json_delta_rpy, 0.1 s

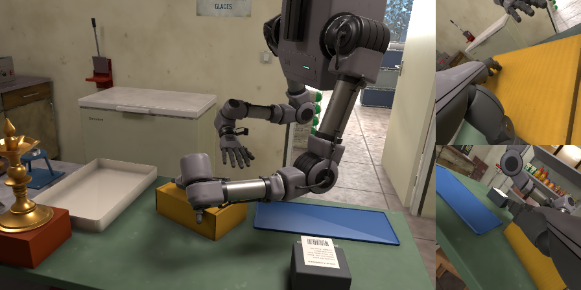R 222 -102 73, 4 39 -92, 9 91 39, 30, tips 55 104 74, 30 143 97, 5 154 102, -20 144 97, -44 121 87. L 419 85 66, -2 -15 -99, 11 98 -15, 96, tips 16 38 107, 29 -134 103, 5 -137 102, -19 -133 102, -45 -125 81. Base. Camera 630 992 607, -27 -90 -35, -96 28 3

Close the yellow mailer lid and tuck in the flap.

{"right": {"little": {"little_x": 0.2, "little_y": -0.8, "little_z": 1.0}}, "left": {"position": {"x": 0.2, "y": 1.0, "z": 1.4}, "rotation": {"roll": 0.3, "pitch": -0.2, "yaw": 0.3}, "thumb": {"thumb_x": -1.3, "thumb_y": -1.1, "thumb_z": -0.4}, "middle": {"middle_x": 0.0, "middle_y": 1.5, "middle_z": -0.3}}}
